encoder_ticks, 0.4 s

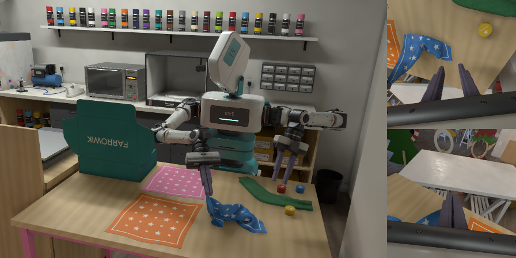R joints 76 15 -67 77 -144 52 39, 728 32 183, 80 38 -47, 43 -90 0, 2. L joints 110 60 -95 101 -85 77 -118, 543 276 182, 38 -17 -91, -28 91 -29, 34. Torso joints 319. Base. Camera 1704 224 747, -92 -24 -32, -27 96 4
2909,2214,1281,2920,410,2642,2497,2,3299,2735,968,3201,1077,2919,704,34,319,0,0,2048

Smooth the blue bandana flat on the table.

2902,2202,1278,2872,408,2611,2484,0,3299,2735,969,3201,1077,2919,704,34,319,0,0,2048
